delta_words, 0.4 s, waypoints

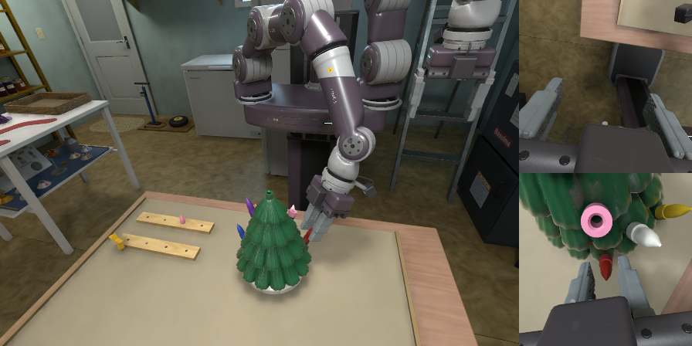R 87 462 433, -38 91 -14, -34 0 94, 30. L 359 229 525, -1 100 1, -95 -1 30, 94. Base. Camera 1404, -4 56 83, 100 7 0

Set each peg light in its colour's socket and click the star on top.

R right 28 up 40 away 25 tipaway 1 ccw 1 tipright 1 L right 0 B500500500
